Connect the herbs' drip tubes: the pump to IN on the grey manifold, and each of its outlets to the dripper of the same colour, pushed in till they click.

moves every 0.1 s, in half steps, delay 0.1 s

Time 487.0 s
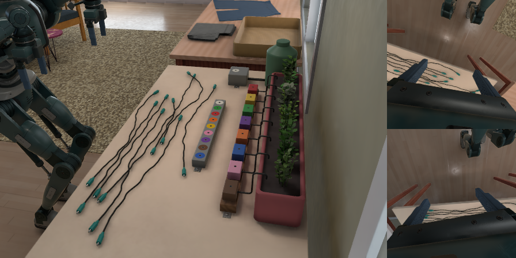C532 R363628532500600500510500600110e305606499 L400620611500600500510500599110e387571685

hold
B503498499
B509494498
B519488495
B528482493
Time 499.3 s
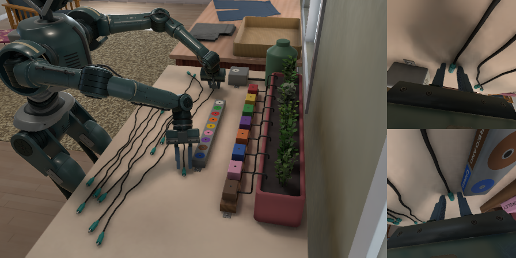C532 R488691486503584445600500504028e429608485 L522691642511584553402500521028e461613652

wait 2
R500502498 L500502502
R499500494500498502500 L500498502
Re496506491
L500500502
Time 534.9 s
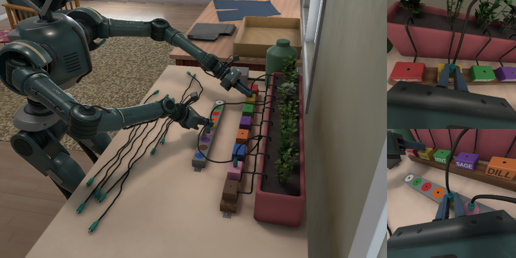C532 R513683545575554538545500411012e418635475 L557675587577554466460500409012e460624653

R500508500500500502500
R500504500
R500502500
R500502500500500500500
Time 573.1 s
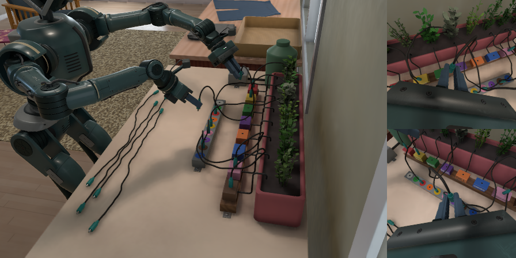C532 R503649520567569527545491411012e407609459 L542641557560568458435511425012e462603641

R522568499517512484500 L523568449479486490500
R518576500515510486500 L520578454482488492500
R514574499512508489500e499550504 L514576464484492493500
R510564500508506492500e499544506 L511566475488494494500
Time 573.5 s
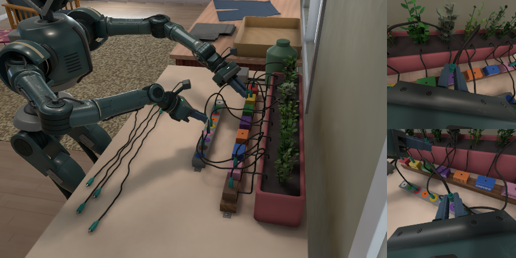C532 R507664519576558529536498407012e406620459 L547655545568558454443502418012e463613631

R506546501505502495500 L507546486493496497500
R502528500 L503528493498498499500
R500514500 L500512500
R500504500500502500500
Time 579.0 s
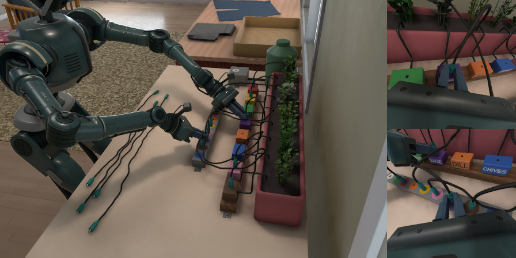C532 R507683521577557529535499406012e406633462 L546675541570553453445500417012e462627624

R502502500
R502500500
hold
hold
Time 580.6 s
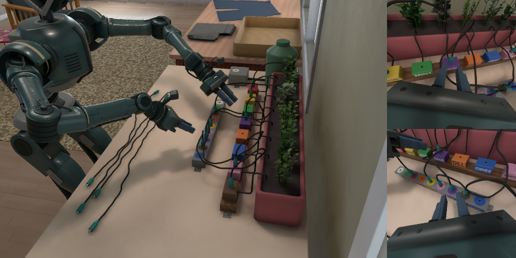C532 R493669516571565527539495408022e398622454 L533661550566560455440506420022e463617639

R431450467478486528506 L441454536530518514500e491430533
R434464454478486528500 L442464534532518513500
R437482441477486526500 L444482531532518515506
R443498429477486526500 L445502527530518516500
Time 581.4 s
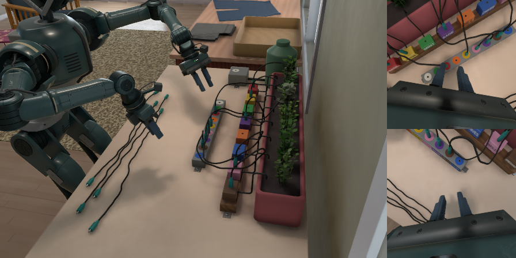C532 R467661490537592511560485421028e382608447 L509654563541587474419522446028e460599648

R446512418475488526500e474490494 L446518525532518513500
R446510418475488526500e474496494 L446518525532516513500
R447510420477488526500e478502495 L446516525530516514500
R448510418477488526500e481500496 L449516526530518514500
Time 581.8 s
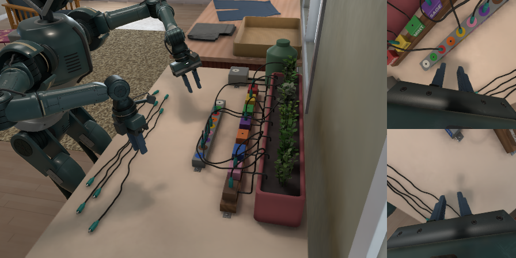C532 R455663472518598496570484431028e376607445 L497658568530595491411525463028e460596646

R448510418477486524500e479498497 L449516526530518514500
R448510416477488526500 L446516525530516514500
R448508418477488526500 L448512524530516514500
R446508418477488526500 L449514526530518514500e500488475
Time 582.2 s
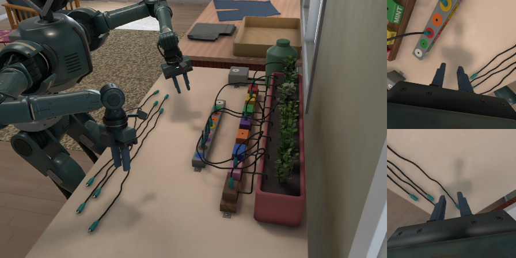C532 R443665454500598481579488440028e371607444 L485661574521597509405522480028e460594642

R449512421477488524500 L449514526530516514500
R451520423477488524500 L447514527530516514500
R455530428477488524500 L449516526530518514500
R460540435479488523500 L451522526530518514500
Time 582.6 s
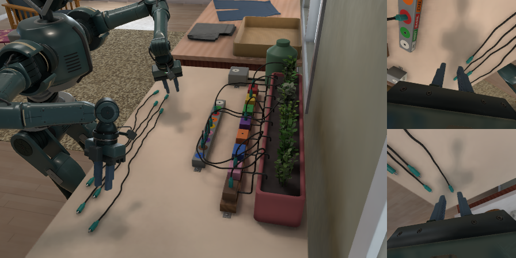C532 R432669437486592464586494450028e367609444 L474665580514595529401515497028e460592637

R467544448482490521500 L454532523530516514500
R479536462487492513500 L460544522530516514500
R489522478492494508500 L465546518525514511500
R494510491 L475538514520510508500
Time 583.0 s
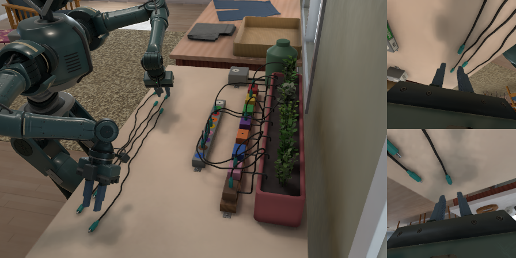C532 R426677427477584452590500457028e367611443 L465672585510587548401504512028e461595630

R500500498498500500500 L485522507512508506500
L493510504505504503500
hold
R500500502
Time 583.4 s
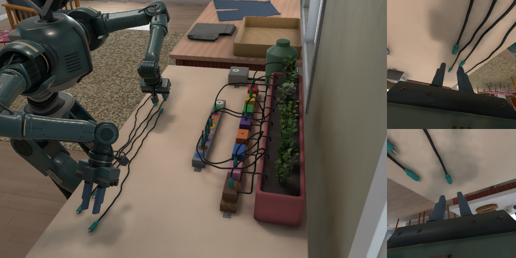C532 R425677426476584450590500457028e367611443 L462677586509584554401500517028e462599625

hold
hold
R500516500500496500500 L500518500500500500492
R500532498500494500500 L500536500500502500500
R500546498500492500500 L500550498500504500500
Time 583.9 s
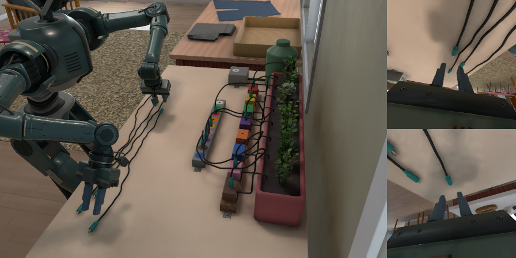C532 R425680426477584450591500459028e367611443 L462679586509584554401500517023e462600625

R498550499501490498500 L501550498500504500500
R498546499 L504538499
R500540498500496500500 L506524499
R502530500 L508516498
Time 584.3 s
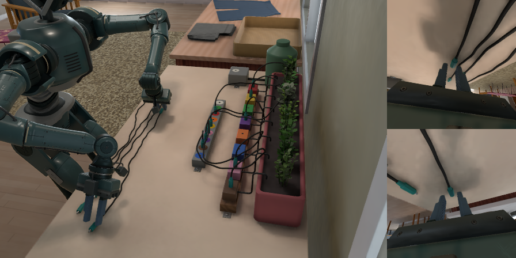C532 R425690426480584449593500464028e367614443 L462688586510584554402500519020e462606623

R500520500500500500500 L508514498
R500510500 L504514499
L500512500
L500508500
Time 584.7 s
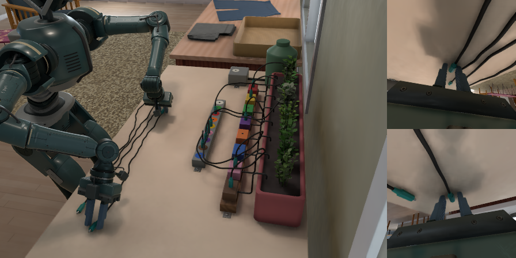C532 R425693426480584449593500464029e369615444 L463691586510584554402500519020e462608622

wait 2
R500504500 L500502500
R500502500502500500472 L500500500500500500480
R500500500
hold
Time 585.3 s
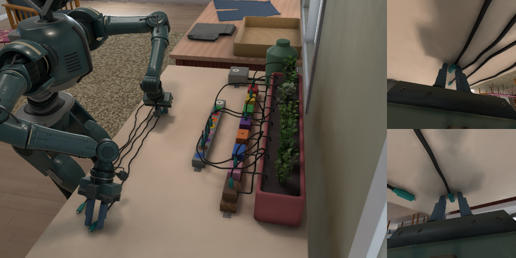C532 R425693426480584449593500464028e369615444 L463691586511584554402500519018e462608622

hold
hold
hold
R500498500 L500496500
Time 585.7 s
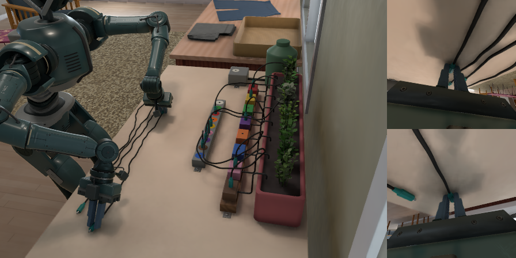C532 R425693426481584450593500464013e368615444 L463691586511584554402500519013e462608622

R501486506500502498500 L499486496498500500500
R507470513503502495500 L500472490494498499500
R518454525506506492500 L502456483489494496500
R528444534509510488500e500480500 L507446478485492495500e499482506
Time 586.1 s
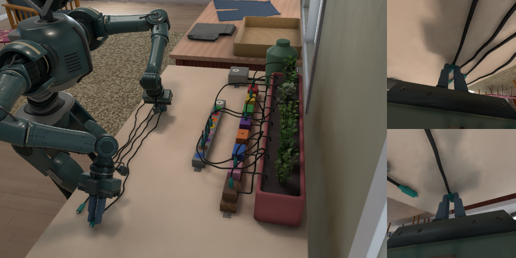C532 R426688428482585451593498463013e367614443 L463687584510585551402501518013e462606623

R546438549514512482500 L516442474478490495500e496458528
R559440558518514479500 L525444474473488492500
R568442562517514478500e530478505 L527444473472488492500
R570442562517514476500 L529444473472488492500
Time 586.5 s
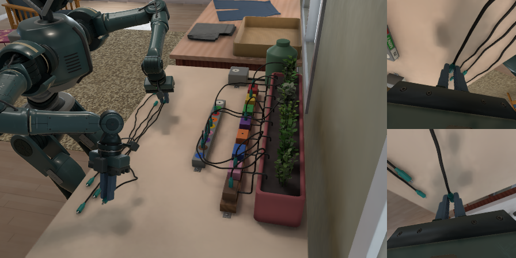C532 R437675439490592462588490453013e370611444 L467675579512592537401509509013e462598628

R570442564519516475500 L531446474472486492500
R572444563519516475500 L531446474472486492500
R576450564519516475500 L533454476472486492500
R580456564519516475500 L536462477469486491500
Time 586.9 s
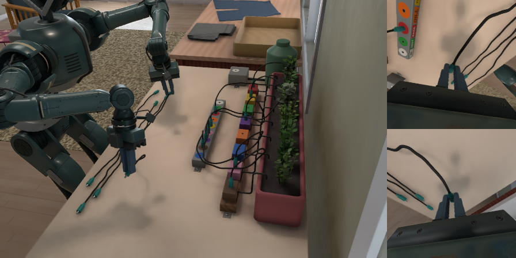C532 R453663453504597476579482441012e377606445 L474662573514597517401515497013e460593636

R582466563519516475500 L541472480469486491500
R585474565520516473500 L543480482469486491500
R589478566520516473500 L543484484467484491500
R589478566520516473500 L543486484467486491500
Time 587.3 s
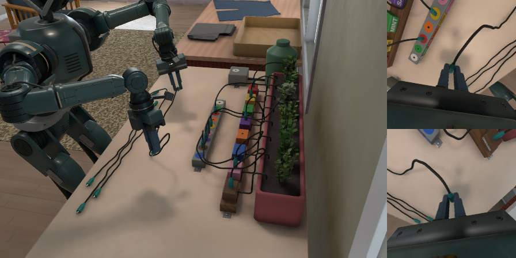C532 R471656467521597489567478429012e387604449 L483657569520598496404519482013e460593644

R589476568520516473500e549496524 L543484484469486491500
R589476564520518473500e545494525 L543484484469484491500
R589476564520518473500 L543482484467484491500
R589476564520516473500 L546482485467486491500
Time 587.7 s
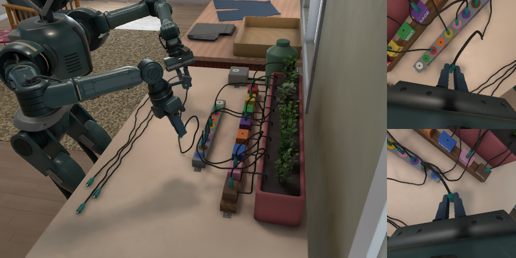C532 R491650481539592500552478417012e398603454 L492653565528593476408519466013e459596651

R589476564518516473500 L546482485469486491500
R589474564518518471500 L546482485469484489500
R589474564520518471500 L545482483467484489500
R588474562520516471500 L544482486469486491500e497514515
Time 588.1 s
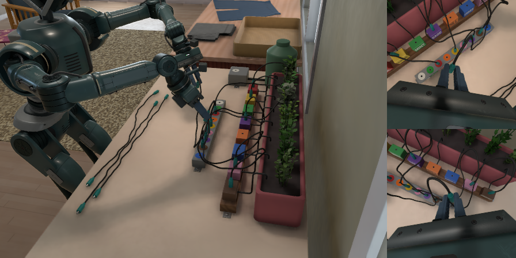C532 R510645496557582507536482409012e409604461 L502649562538583458414515451013e458600656

R585482558518516473500 L542488486469486491500e497516515
R580494555519516475500 L540500487469486491500e499524513
R569520548517516476500 L534526488473488492500
R558548540513514478500 L528552489478490493500
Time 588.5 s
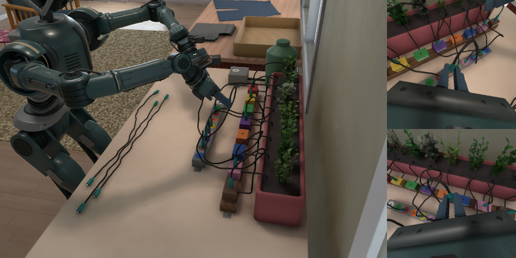C532 R528643508572569510522491403012e419607471 L511648559548569445420508440013e458604659

R551568533512512481500 L524570490480490494500
R544576529512510483500 L521576491480490494500
R534574523509508486500 L515572493485492495500
R524564515506506490500 L511562495489496496500
